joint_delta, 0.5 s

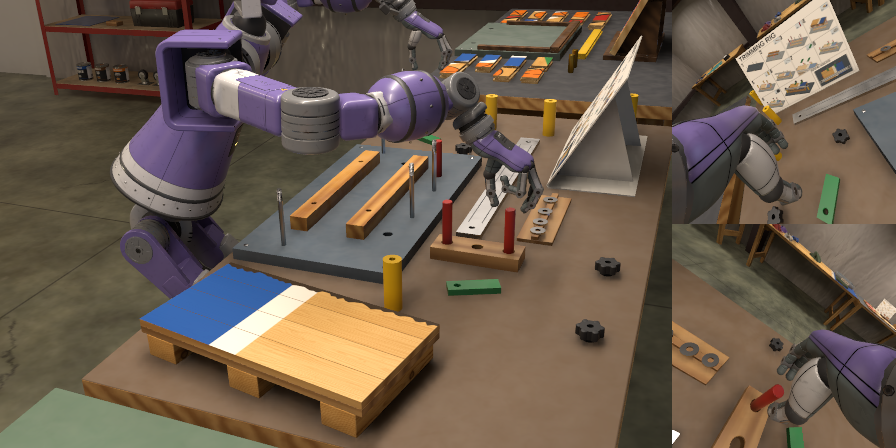R joints 117 49 -92 95 -125 71 -112, 623 -234 126, 0 0 -100, 97 -26 0, 40, tips 15 19 124, 24 74 126, 7 75 126, -10 40 66. L joints 82 104 -50 109 93 -55 10, 433 470 208, 0 0 -100, -100 1 0, 52, tips 15 -13 125, 21 -80 125, 4 -80 125, -13 -81 122. Torso joints 403. Base. Camera 555 -1596 716, -17 89 -42, 99 16 -5

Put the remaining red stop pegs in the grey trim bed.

R473497491494475477516490t500507499i500495499m500495499r500500500 L500500500500500500500499t500500500i500500500m500500500r500500500 B500500500
